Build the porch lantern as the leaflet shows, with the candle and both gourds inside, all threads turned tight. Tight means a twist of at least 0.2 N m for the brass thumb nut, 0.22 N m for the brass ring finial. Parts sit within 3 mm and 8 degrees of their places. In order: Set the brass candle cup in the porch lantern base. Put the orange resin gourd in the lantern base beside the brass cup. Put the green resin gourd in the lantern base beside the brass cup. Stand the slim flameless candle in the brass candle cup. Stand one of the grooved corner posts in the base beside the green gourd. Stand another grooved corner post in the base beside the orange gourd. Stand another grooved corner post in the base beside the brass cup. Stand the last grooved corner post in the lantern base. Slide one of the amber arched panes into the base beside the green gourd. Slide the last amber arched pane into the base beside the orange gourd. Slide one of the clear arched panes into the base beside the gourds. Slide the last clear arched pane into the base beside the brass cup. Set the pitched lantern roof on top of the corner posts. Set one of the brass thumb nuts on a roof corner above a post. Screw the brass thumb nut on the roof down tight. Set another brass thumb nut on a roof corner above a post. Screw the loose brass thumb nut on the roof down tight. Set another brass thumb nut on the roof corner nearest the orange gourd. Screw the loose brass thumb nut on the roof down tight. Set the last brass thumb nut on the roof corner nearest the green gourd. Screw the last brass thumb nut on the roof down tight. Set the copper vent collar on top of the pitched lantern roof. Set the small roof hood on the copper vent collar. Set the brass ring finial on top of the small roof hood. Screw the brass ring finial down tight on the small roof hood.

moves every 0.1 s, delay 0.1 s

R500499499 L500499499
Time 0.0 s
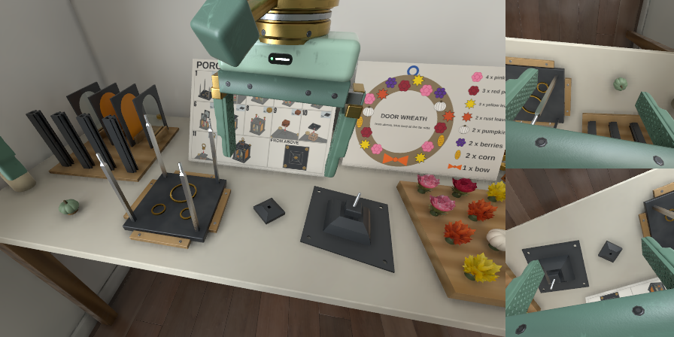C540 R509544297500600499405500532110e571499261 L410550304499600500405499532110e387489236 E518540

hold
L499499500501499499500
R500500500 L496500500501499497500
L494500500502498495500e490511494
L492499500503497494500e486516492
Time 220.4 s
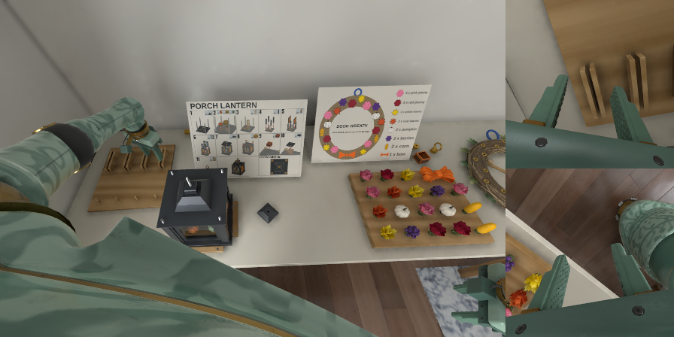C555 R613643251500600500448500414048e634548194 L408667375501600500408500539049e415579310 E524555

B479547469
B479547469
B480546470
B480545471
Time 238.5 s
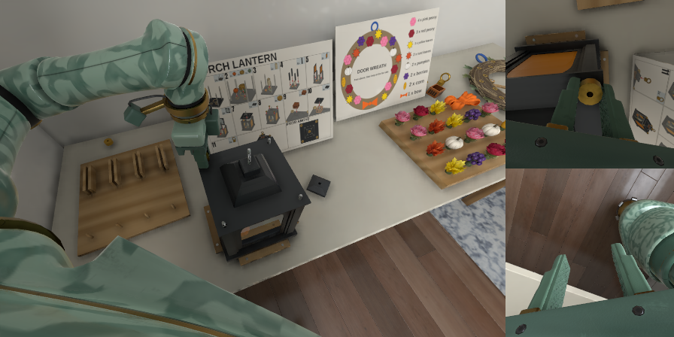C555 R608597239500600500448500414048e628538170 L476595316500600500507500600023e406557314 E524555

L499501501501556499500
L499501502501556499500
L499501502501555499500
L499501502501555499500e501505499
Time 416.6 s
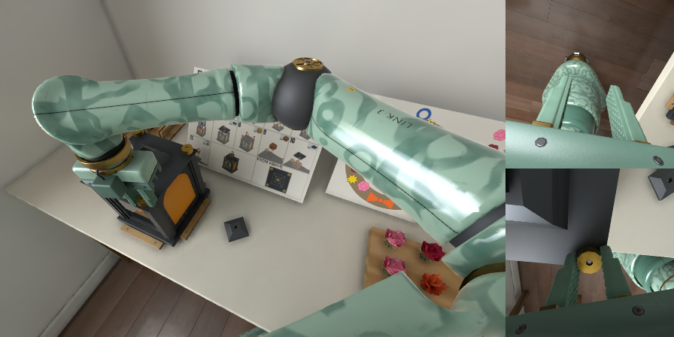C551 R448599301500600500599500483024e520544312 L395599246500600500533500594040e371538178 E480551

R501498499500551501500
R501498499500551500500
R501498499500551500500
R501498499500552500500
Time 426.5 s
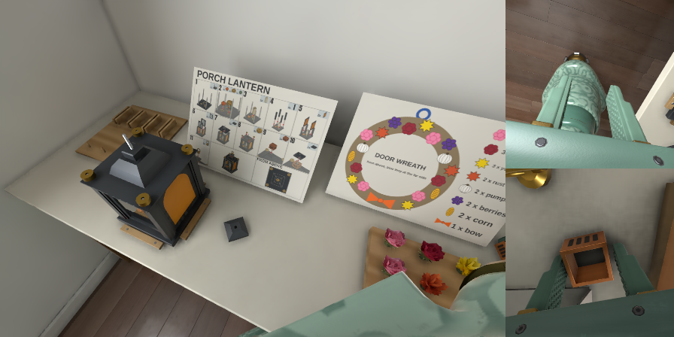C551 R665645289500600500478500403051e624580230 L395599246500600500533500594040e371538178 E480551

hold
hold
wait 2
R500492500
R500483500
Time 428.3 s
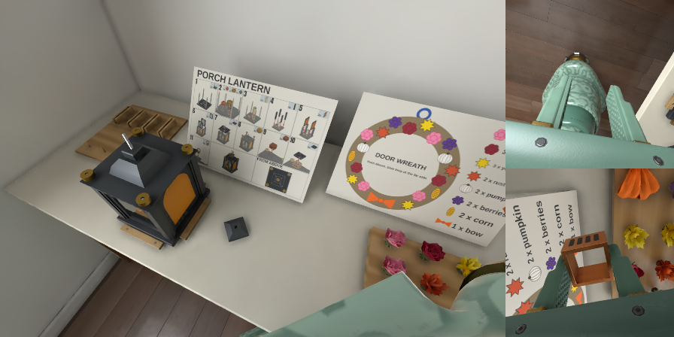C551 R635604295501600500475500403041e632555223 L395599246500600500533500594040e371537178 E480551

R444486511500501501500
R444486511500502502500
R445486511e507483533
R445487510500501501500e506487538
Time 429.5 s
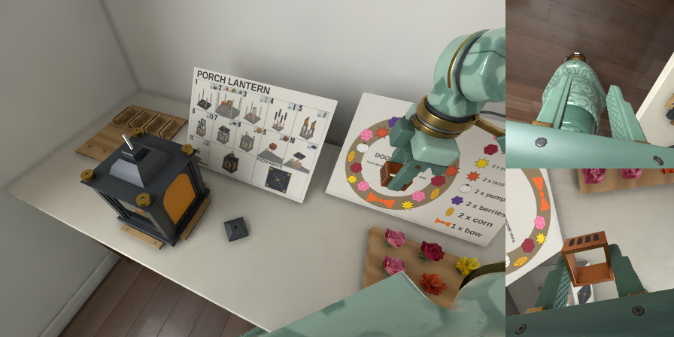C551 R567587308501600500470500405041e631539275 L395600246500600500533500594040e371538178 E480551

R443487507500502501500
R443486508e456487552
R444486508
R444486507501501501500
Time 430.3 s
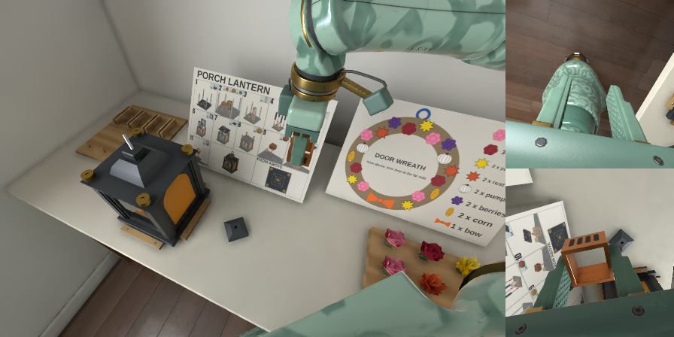C551 R521577315501600500466500406041e593529315 L395600246500600500533500594040e371538178 E480551

R444486508
R444487507501501501500
R444486507501502501500
R445486507
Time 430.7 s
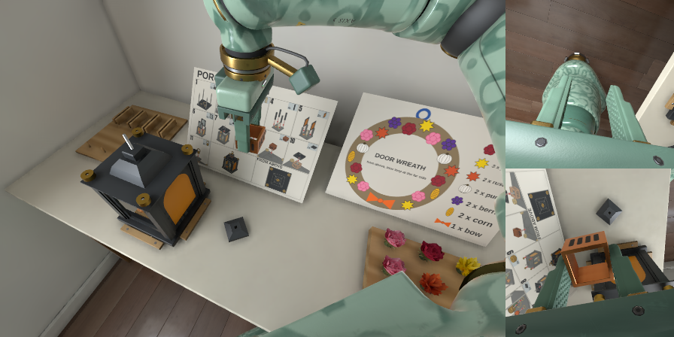C551 R498572318501600500464500407041e570523321 L395600246500600500533500594040e371538178 E480551

R444486508501502501500e445495497
R444486508
R444487508501501501500
R445487508501501501500
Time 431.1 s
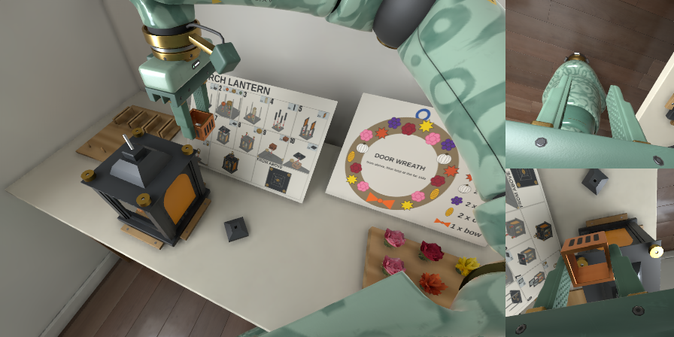C551 R475567321501600500462500407041e546520320 L395600246500600500533500594040e371538178 E480551

R445486508501502501500
R445487508
R449492507501501502500
R456500506501501502500
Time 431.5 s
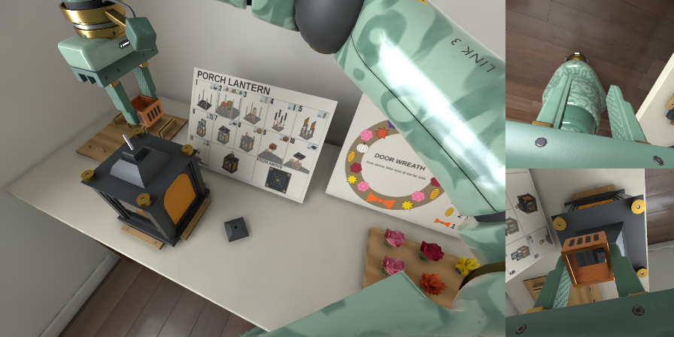C551 R455562324501600499460500408041e521518310 L395600246500600500533500594040e371538178 E480551

R469515505
R481528503502501500500
R491536503
R497536502
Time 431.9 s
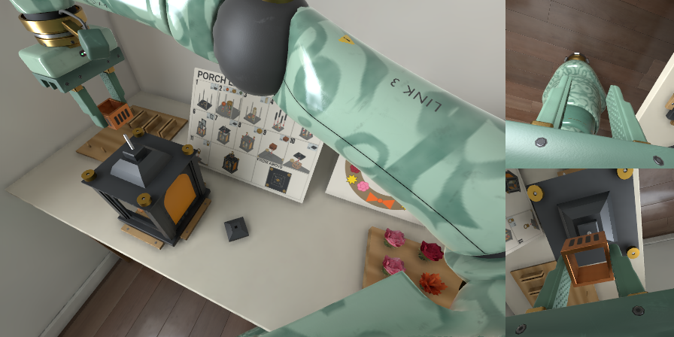C551 R438568326501600499459500409041e504524298 L395600246500600500533500594040e372538178 E480551

R500529502
R501520501500500501500
R501510500
hold
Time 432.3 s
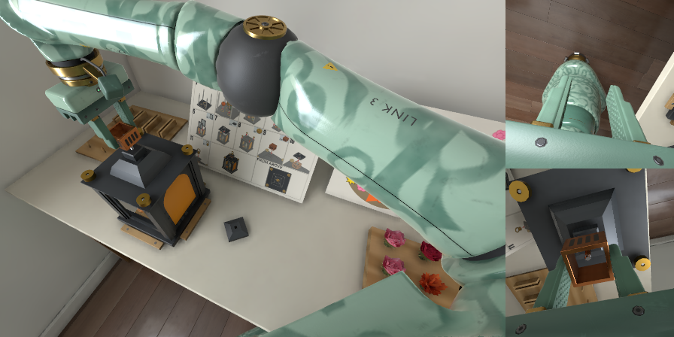C551 R437580326500600500459500409041e505531301 L395600246500600500533500594040e371538178 E480551

hold
hold
R500500500
R501503500
R501505499
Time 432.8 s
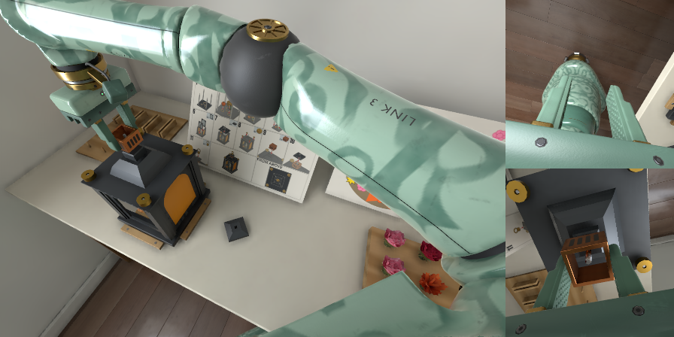C551 R437581327500600500459500409041e505531301 L395600246500600500533500595040e371538178 E480551

R502505499500499499500
R501505500
R501505500
R501505499
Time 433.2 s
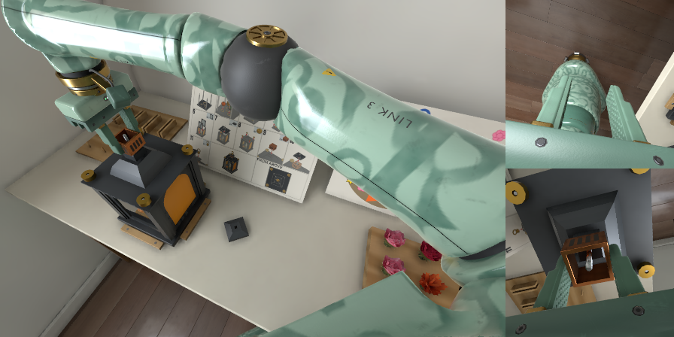C551 R438583326501600500460500408041e505533301 L395600246500600500533500594040e371538178 E480551

R501505499
R501506500
R500506500
R500505500
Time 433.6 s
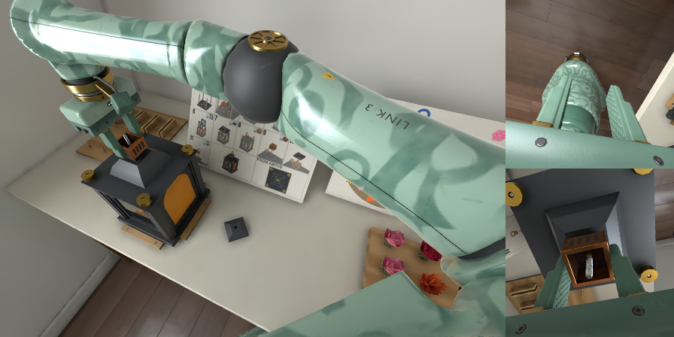C551 R438586326501600500460500408041e506534302 L395600246500600500533500594040e371538178 E480551

R500505500
R501505499
R501505499
R501505500
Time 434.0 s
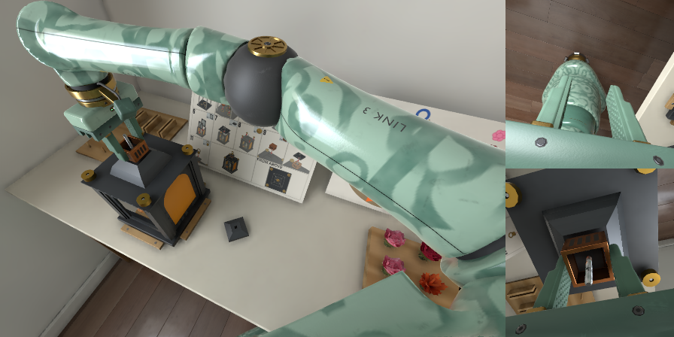C551 R438589326501600500460500408041e506535302 L395600246500600500533500594040e371538178 E480551

hold
R500501500
hold
hold
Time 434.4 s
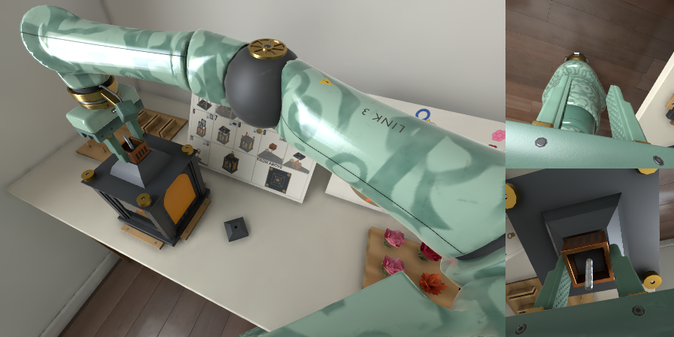C551 R438590326501600500460500408041e506536303 L395600246500600500533500594040e371538178 E480551

R500500500
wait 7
R500500500500500500513
hold
hold
hold
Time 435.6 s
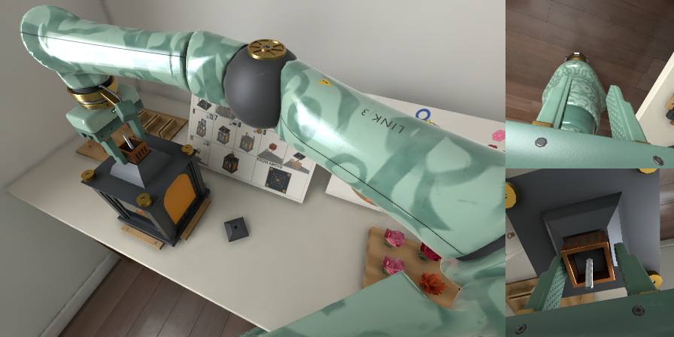C551 R438590326501600500460500408054e506536302 L395600246500600500533500594040e371538178 E480551

R501499499
R501495499
R501489500500500500505
R503482499500499500500
R506477497500498500515
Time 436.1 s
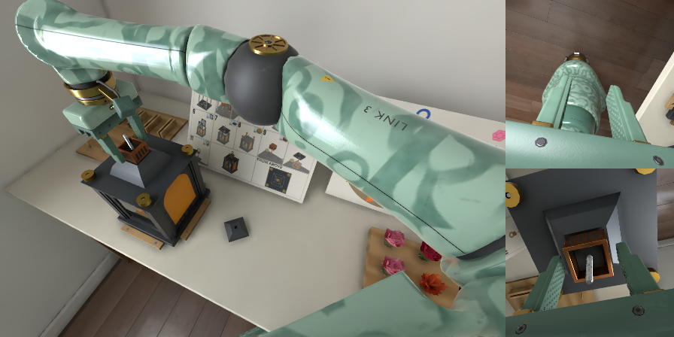C551 R438587326501600500460500408059e506535302 L395600246500600500533500594040e371538178 E480551

R514481495500494500500
R525491491500490500505
R535501487500487500500
R540509485499485500500
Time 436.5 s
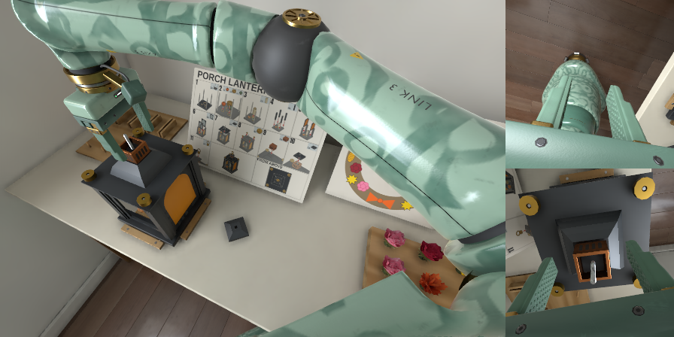C551 R443581324501600500468501405078e514531309 L395600246500600500533500594040e372538178 E480551

R536513486499486500500
R528512489499489499500
R522511491499491499500
R519511492499492499500
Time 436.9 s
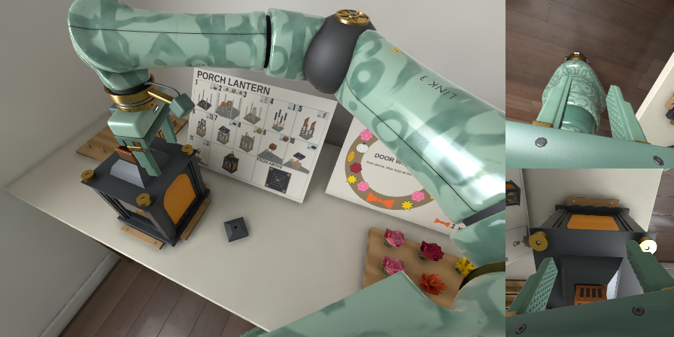C551 R457585319500600501486501401078e530534318 L395600246500600500533500594040e371538178 E480551

R523517491500491500500
R530525489500489500500
R533533488500488499500
R532540488499488499500
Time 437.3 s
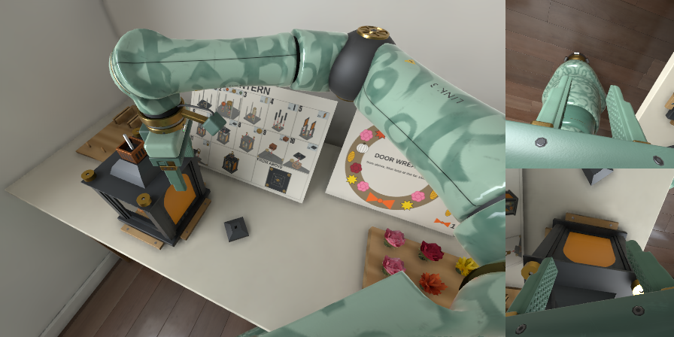C551 R467592315500600501500501400078e540539321 L395600246500600500533500594040e371538178 E480551

R527545490499489500500
R524549491500490500500
R523549491500491499500
R522549491500492500500
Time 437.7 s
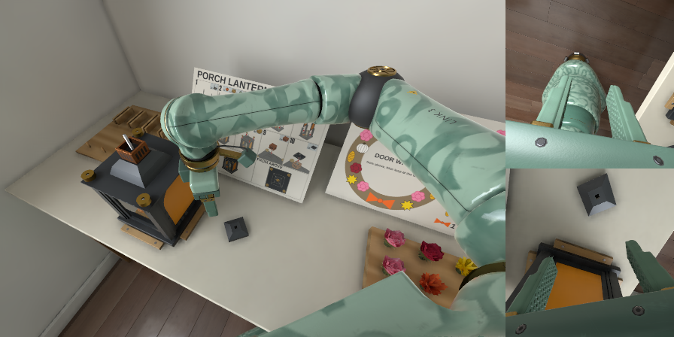C551 R480613310500600500518500402078e551553322 L395600246500600500533500594040e371538178 E480551

R521546492500492500500
R519542493500493500500
R515533495500494500500
R509522496
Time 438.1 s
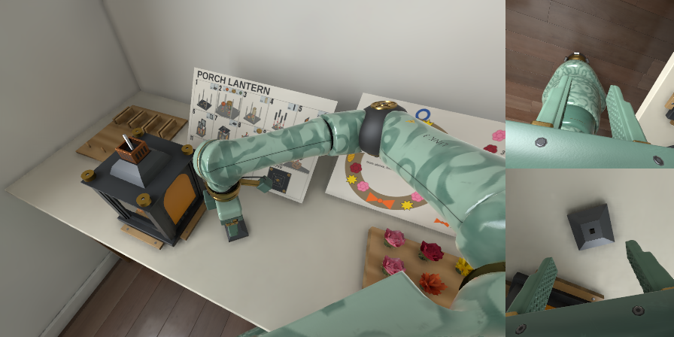C551 R489632307500600500528500404078e559566319 L395600246500600500533500594040e371538178 E480551

R505511498501498500500
Re502506497
hold
hold
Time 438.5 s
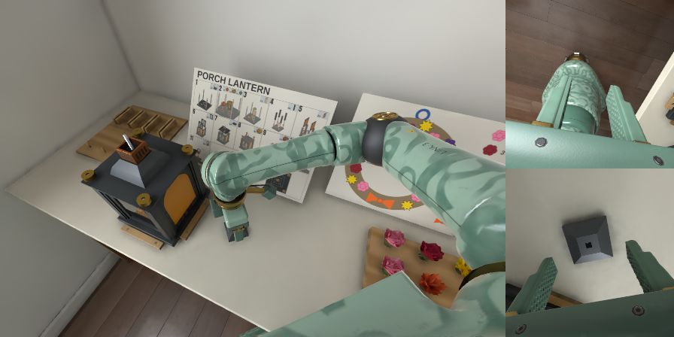C551 R490637306500600500531500405078e561571317 L395600246500600500533500594040e371538178 E480551

hold
R500505500
R500511500
R501518499
R500522499499501500500
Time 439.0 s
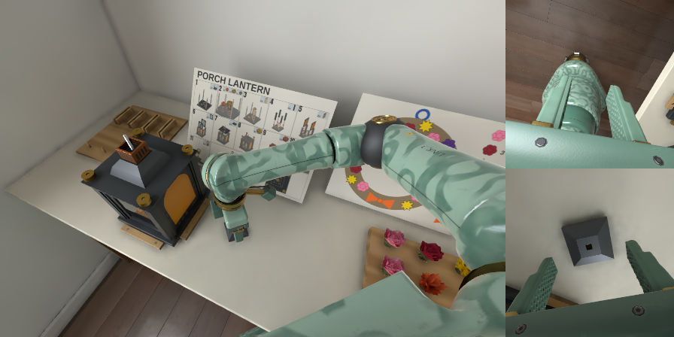C551 R490639306500600501531500405078e561572316 L395600246500600500533500594040e371538178 E480551

R500520500
R500514500
R501507500
hold
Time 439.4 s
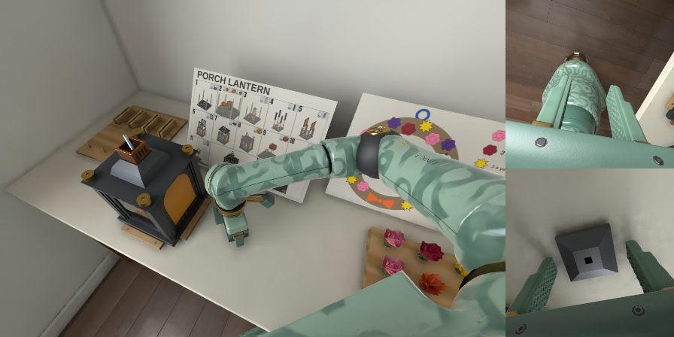C551 R490647306500600499530499405078e561577314 L395600246500600500533500594040e371538178 E480551

R500500500
R500500500500500500465
hold
hold
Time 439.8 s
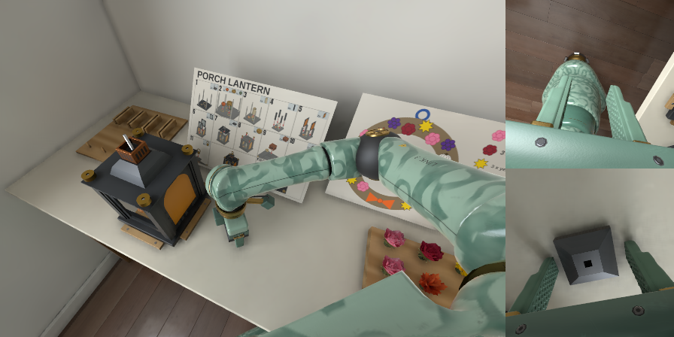C551 R490647306500600499530499405060e561577314 L395600246500600500533500594040e371538178 E480551

hold
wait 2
R500493500
R499484500
R497472501500501500500
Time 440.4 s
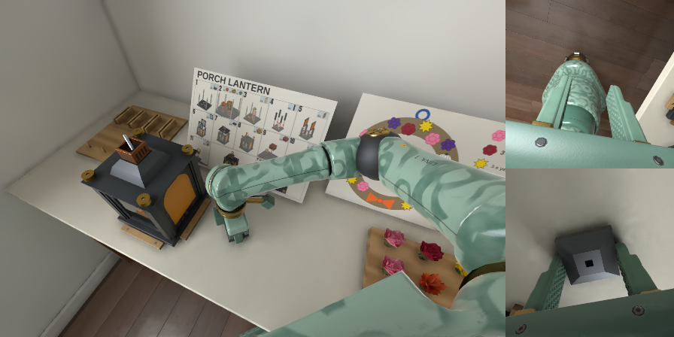C551 R490647306500600499530499405055e561577314 L395600246500600500533500594040e371538178 E480551

R494463501500503500500
R488455503500505500500
R483450505500506500500
R481449507500507500500
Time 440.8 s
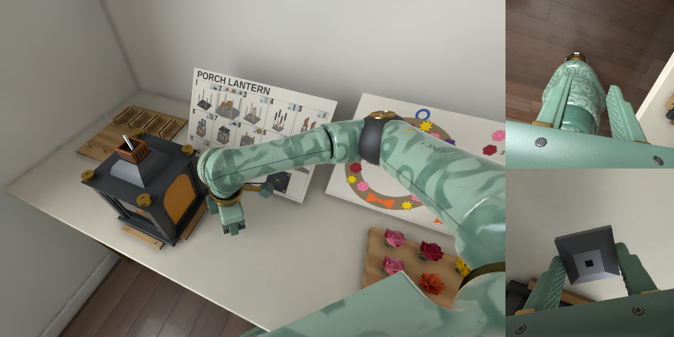C551 R488635307500600500527500404055e559568318 L395600246500600500533500594040e371538178 E480551

R481449506500507500500
R481449507500508500500
R480449507500508500500
R478450507500508500500
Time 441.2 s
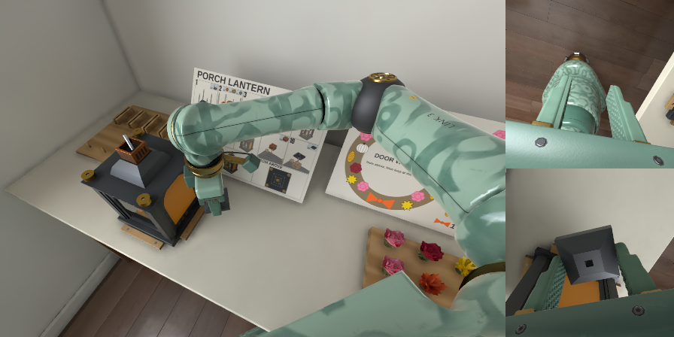C551 R480611310500600500516500401055e552553322 L395600246500600500533500594040e371538178 E480551

R476452508500509500500
R472455510500511500500
R468458512500513500500e470472492
R464462513500514501500
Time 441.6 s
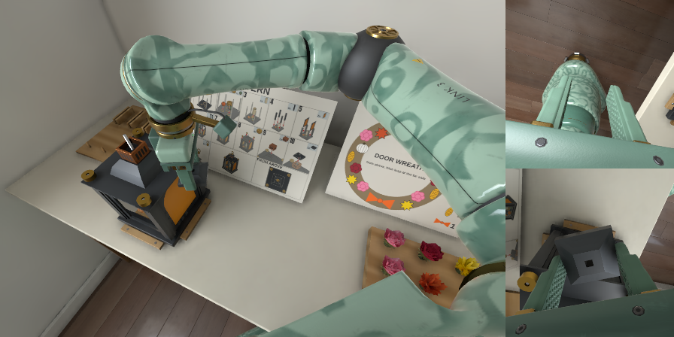C551 R470591314500600500503500400055e542538321 L395600246500600500533500594040e371538178 E480551

R462466514500515501500
R459467515501516501500
R459470515501516501500
R462474514501515501500
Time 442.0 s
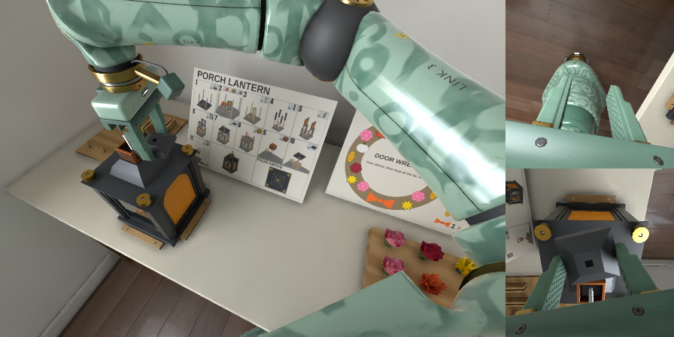C551 R454576320500600499481499402055e526527315 L395600246500600500533500594040e371538178 E480551

R467479513501514501500
R475490510502510500500
R484502506502506500500
R492511504501503500500
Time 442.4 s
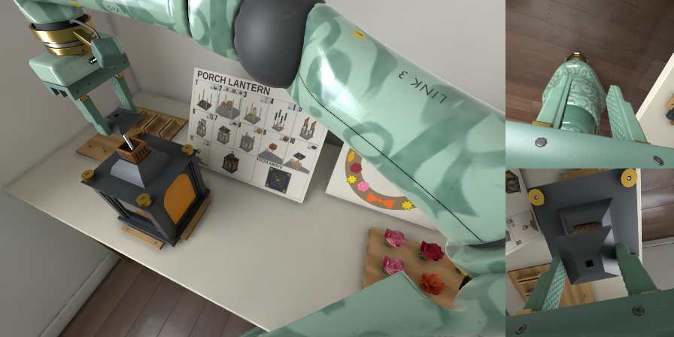C551 R440568325500600500462500407055e508523302 L395600246500600500533500594040e371538178 E480551

R498514502
R500510501
hold
hold
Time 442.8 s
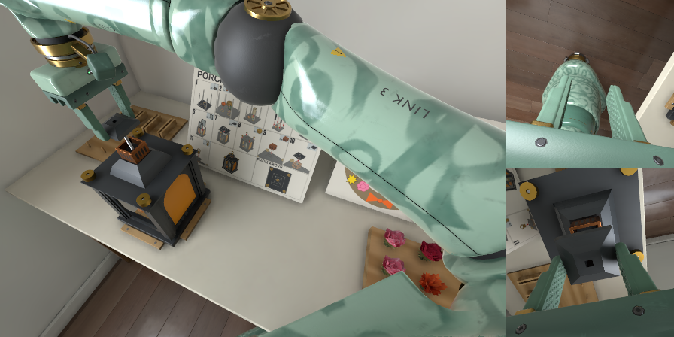C551 R438572326500600500460500408055e504526300 L395600246500600500533500594040e371538178 E480551

hold
hold
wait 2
R501500499
hold
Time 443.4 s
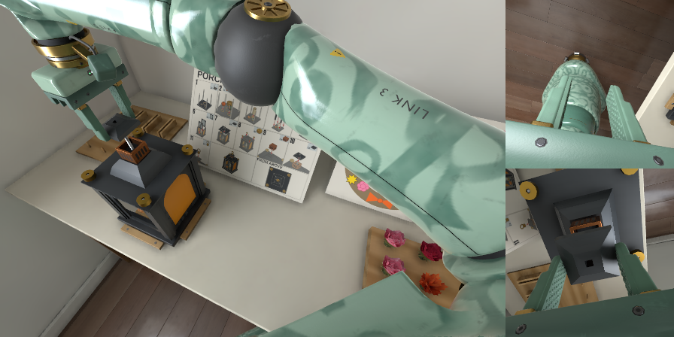C551 R438572326500600500460500408055e504526300 L395600246500600500533500594040e371538178 E480551

hold
hold
R501500500
R501503500500501500500
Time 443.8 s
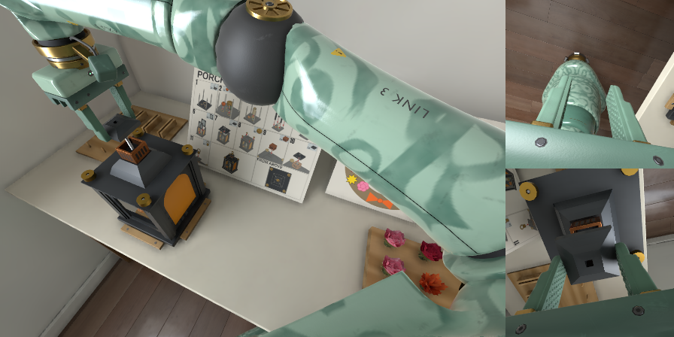C551 R438573326500600500460500408055e505526300 L395600246500600500533500594040e371538178 E480551

R501505500
R501505500
R501505500
R500505500
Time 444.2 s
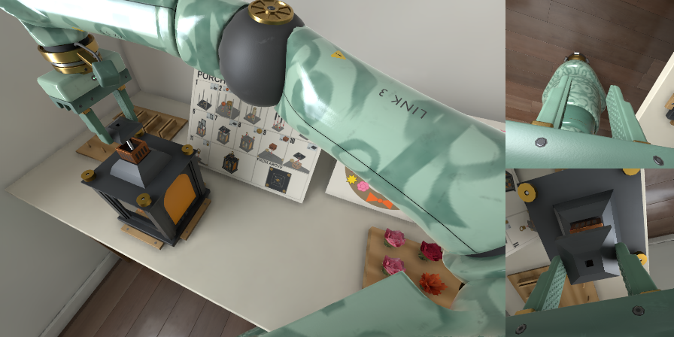C551 R438574326500600500459500409055e505527301 L395600246500600500533500594040e371538178 E480551

R500505500
R500505500
R501505500
R501505500
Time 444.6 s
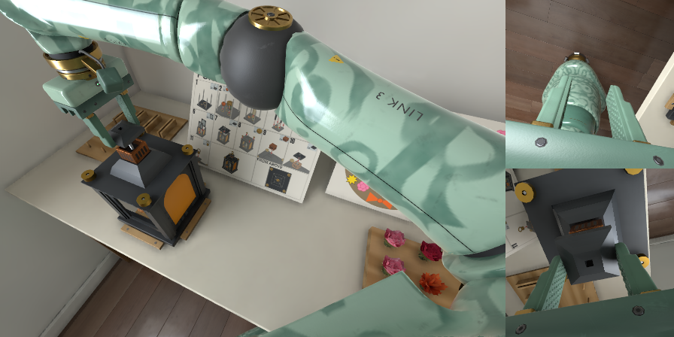C551 R438577326500600500459501409055e506529301 L395600246500600500533500594040e371538178 E480551

R500506500
R500506499
R500505499
R501504500
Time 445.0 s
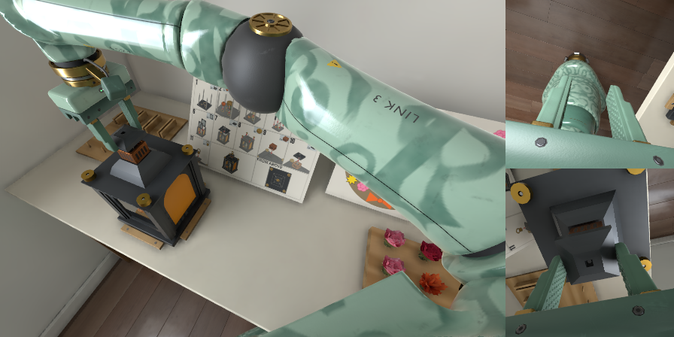C551 R438580326500600500459500409055e506530302 L395600246500600500533500594040e371538178 E480551

R501505500
R501505500
R500505500
R500505500
